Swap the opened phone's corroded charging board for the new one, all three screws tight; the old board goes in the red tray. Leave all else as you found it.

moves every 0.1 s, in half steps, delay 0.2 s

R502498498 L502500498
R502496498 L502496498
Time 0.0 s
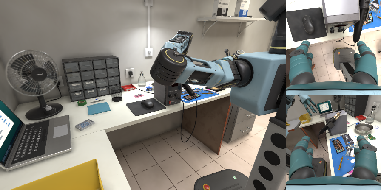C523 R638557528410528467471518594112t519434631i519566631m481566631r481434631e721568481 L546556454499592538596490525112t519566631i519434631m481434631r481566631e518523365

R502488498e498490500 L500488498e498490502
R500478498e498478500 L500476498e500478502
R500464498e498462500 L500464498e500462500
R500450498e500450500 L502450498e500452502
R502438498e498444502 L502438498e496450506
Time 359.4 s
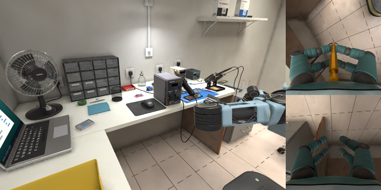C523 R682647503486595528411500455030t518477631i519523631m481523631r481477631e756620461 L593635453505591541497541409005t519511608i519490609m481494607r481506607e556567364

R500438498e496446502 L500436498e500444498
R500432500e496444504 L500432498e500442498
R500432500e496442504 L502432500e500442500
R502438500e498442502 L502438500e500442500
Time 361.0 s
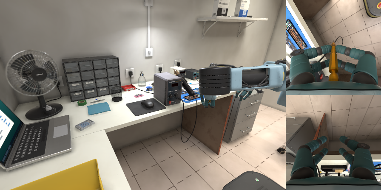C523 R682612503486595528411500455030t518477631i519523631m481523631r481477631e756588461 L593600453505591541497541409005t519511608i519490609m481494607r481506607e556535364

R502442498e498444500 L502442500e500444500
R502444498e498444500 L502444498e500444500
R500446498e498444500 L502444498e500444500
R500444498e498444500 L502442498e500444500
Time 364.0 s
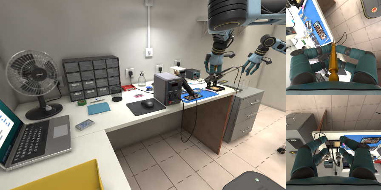C523 R681561504485595529411500455030t518477631i519523631m481523631r481477631e755537462 L592549454505591542496542409005t519511608i519490609m481494607r481506607e556484363

R492364529519498511500e497436576 L482366535530512498500
R494362530519500509500e508414586 L480366537532512498500
R494364530519500511500e511400583 L479366539534512500500
R496362530519500511500e513392575 L480374537534512500500
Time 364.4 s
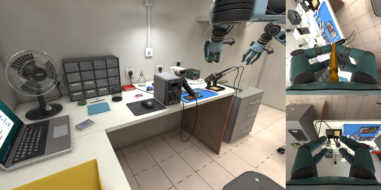C523 R680543508481591537411500454030t518477631i519523631m481523631r481477631e754532469 L590532458507585553493553416005t519511608i519490609m481494607r481506607e557482359

R496362528519500511500e512390565 L486406527528510500500
R498368526519500511500e511394551
R499404518e508422534
R501446510e505452518
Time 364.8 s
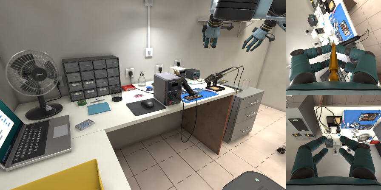C523 R679519514476585547411500455030t518477631i519523631m481523631r481477631e756512484 L587511465512573567487568428005t519511608i519490609m481494607r481506607e558480356

Re502482506
hold
hold
R502498498 L502498498
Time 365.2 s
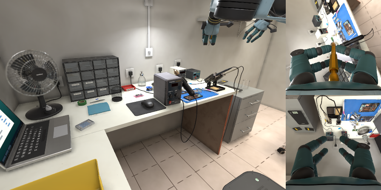C523 R678510516474582551411500455030t518477631i519523631m481523631r481477631e757506486 L586510466512572568487570429005t519511608i519490609m481494607r481506607e558480355

hold
hold
L502498498
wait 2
B503501500
B510503500
B522507500
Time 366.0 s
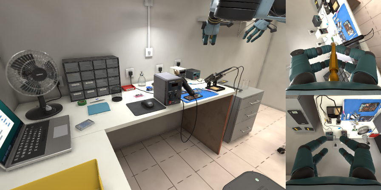C523 R678509516474582551411500455030t518477631i519523631m481523631r481477631e757506486 L586510466512572568487570429005t519511608i519490609m481494607r481506607e557480355

B533510499
B543513499
B549515499
B553517500
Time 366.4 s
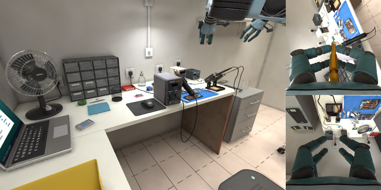C523 R674509521474582551411500455030t518477631i519523631m481523631r481477631e751506492 L582509471512572569487570430005t519511608i519490609m481494607r481506607e552480361

R502498496 B553517500
B551516499
B546514499
R506498496 B539512499
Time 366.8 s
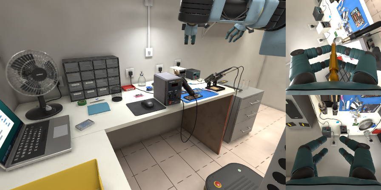C523 R657510538474582550411500455030t518477631i519523631m481523631r481477631e736506508 L565510488513572568487569429005t519511608i519490609m481494607r481506607e536480377

B529509500
B517506500
hold
hold
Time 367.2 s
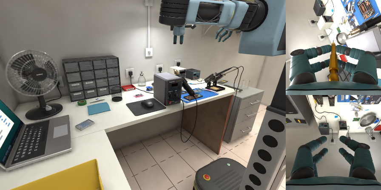C523 R645510551474582550411500455030t518477631i519523631m481523631r481477631e723506521 L552510501513572568487569429005t519511608i519490609m481494607r481506607e523480391

L508496493
hold
hold
hold
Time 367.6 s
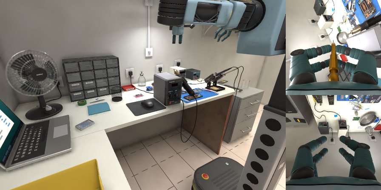C523 R645509550474582551411500455030t518477631i519523631m481523631r481477631e723506521 L553509500513572569487570430005t519511608i519490609m481494607r481506607e523480391

hold
hold
hold
hold
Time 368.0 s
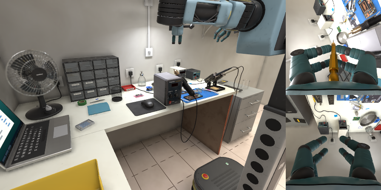C523 R645510551474582551411500455030t518477631i519523631m481523631r481477631e723506521 L552510501513572568487569429005t519511608i519490609m481494607r481506607e523480391

hold
hold
hold
L535522508482504505500
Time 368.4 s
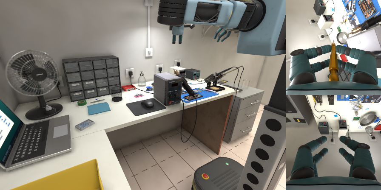C523 R645509551474582551411500455030t518477631i519523631m481523631r481477631e723506521 L553510501513572568487570429005t519511608i519490609m481494607r481506607e523480391

L569546518465508510500
L596568528451512513500
L606578533447512515500
L604586531449512515500e516470677
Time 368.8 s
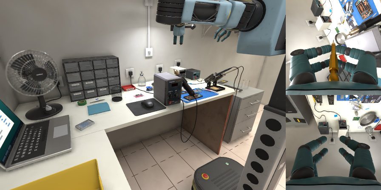C523 R645509550474582551411500455030t518477631i519523631m481523631r481477631e723506521 L558514502512579560483561423005t519511608i519490609m481494607r481506607e521477403

L600590528453512515500e529480668
L594596522459510513500e540492654
L588602520463510510500
L584608521465508510500
